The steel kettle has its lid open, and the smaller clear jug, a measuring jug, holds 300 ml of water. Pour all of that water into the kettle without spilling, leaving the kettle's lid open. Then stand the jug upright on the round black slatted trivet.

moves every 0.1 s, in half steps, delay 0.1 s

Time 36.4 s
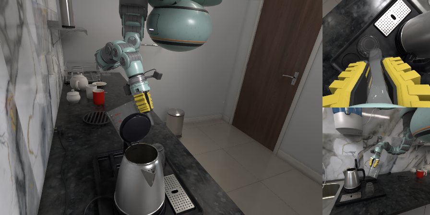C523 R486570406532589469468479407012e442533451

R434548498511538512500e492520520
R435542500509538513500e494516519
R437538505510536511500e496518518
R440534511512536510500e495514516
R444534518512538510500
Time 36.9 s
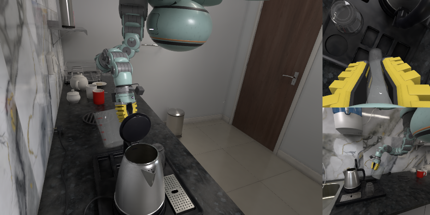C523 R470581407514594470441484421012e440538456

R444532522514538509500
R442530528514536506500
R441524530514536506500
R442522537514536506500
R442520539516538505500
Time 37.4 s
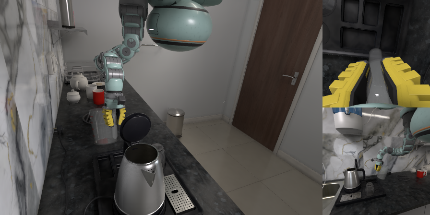C523 R454589415499598480417488445012e436540462

R442520544517538502500
R443516547516536501500
R444514549515536499500
R443512552515536499500e485508532
R447512554514538497500
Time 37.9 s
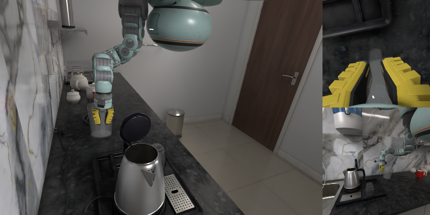C523 R441593426496600493405494471012e432541469

R448510556512538496500
R448508556510538497500
R448506556508538498500
R451504557507538496500
R450502560505540497500
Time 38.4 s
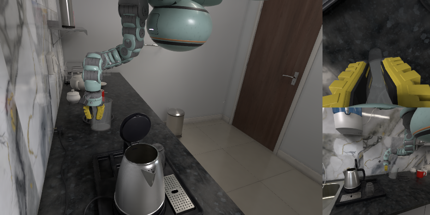C523 R426595443499600502400499508012e428540481

R449500562504540498500e495502552
R448496565504540498500e502506551
R447492568503538496500e499502550
R443486572505538497500e494490548
R447484575505536497500
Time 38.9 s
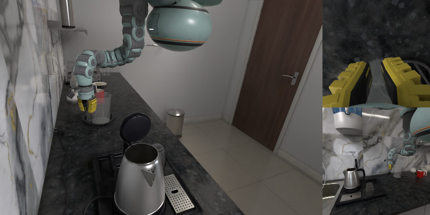C523 R414593459502600504408500538012e427540495

R451482570507532496500
R458484567507528496500
R466484556507522496500e491494522
R472486546507518496500e494500514
R478490532505512497500e493500508
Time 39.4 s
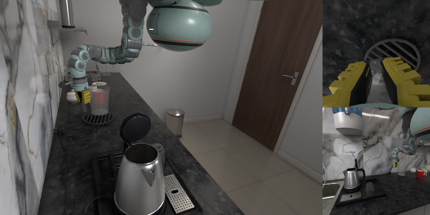C523 R404589474506600508419501559012e425537503

R485494523504508498500e494500505
hold
R497498504502502499500
hold
hold
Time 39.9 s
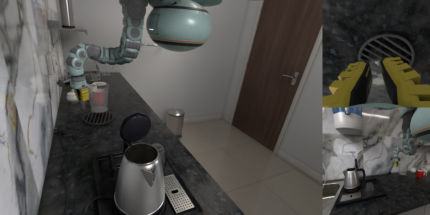C523 R402588478508599509422500562012e424537504

hold
hold
hold
hold
hold
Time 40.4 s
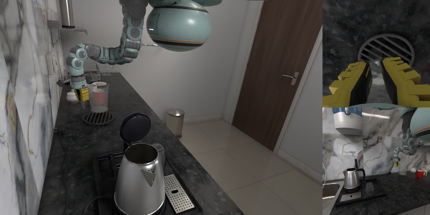C523 R402589478508599509422500562012e424537504

hold
hold
hold
hold
hold
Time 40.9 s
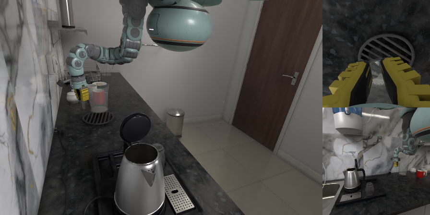C523 R402589478508599509422500562012e424537504

R500498500502500499500
hold
R500500500
hold
hold
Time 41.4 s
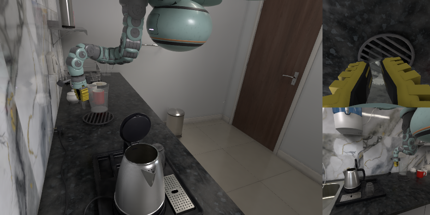C523 R402589478508599509422500562012e424537504

hold
R500498500
hold
hold
hold
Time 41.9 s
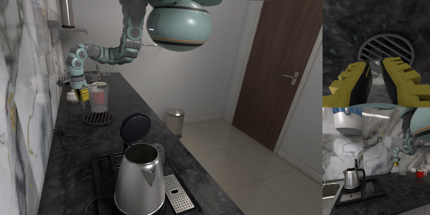C523 R402588478508599509422500562012e424537504

hold
hold
hold
hold
hold
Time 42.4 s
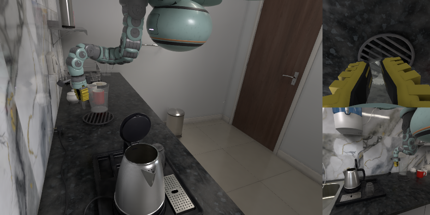C523 R402589478508599509422500562012e424537504

hold
hold
hold
hold
hold
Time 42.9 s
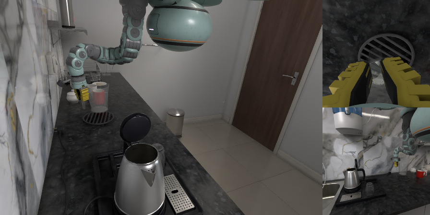C523 R402588478508599509422500562012e424537504

hold
hold
hold
hold
hold
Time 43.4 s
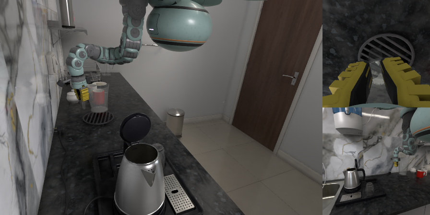C523 R402589478508599509422500562012e424537504

hold
hold
hold
hold
hold
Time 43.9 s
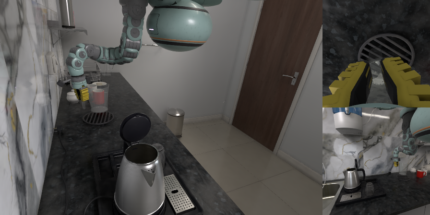C523 R402588478508599509422500562012e424537504

hold
hold
hold
hold
hold
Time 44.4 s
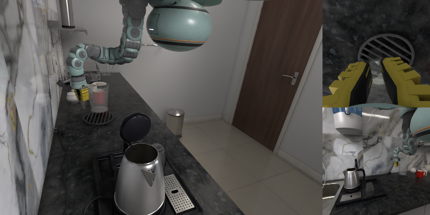C523 R402589478508599509422500562012e424537504

hold
hold
hold
hold
hold
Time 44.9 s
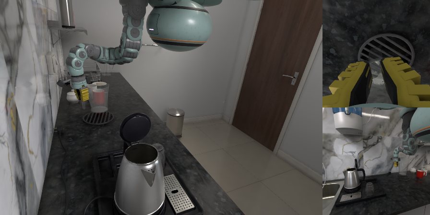C523 R402588478508599509422500562012e424537504

hold
hold
hold
hold
hold
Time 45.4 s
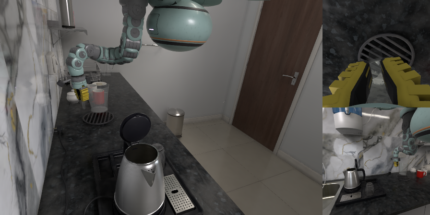C523 R402589478508599509422500562012e424537504

hold
hold
hold
hold
hold
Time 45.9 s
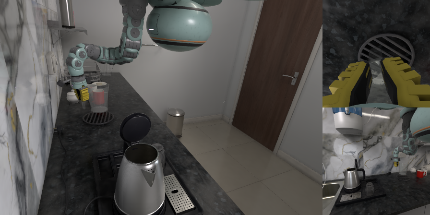C523 R402588478508599509422500562012e424537504

hold
hold
hold
hold
hold
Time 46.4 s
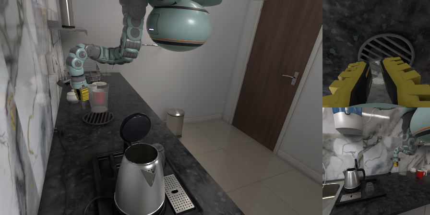C523 R402589478508599509422500562012e424537504

R498508501502494499500
R497518504502488499500
R498528505502486499500
R498530505502486499500
R497532504502488499500
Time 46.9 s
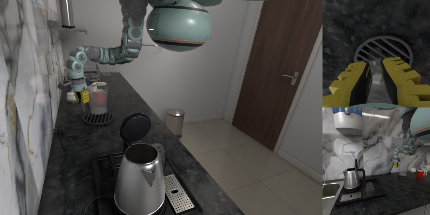C523 R401595478507599511416500554012e425538503

R496530502500492500500
R498528501
R501524502501498502500
R501520502
R503516501500500500540
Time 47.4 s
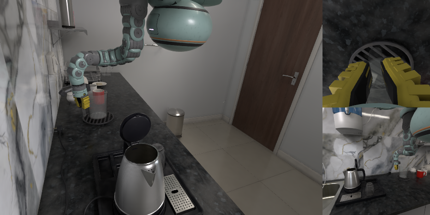C523 R401601479506599511414500552012e426541502

R500510500502500499540
R499502498502500499540
R500500500500500500540
R500500500500500500534
hold
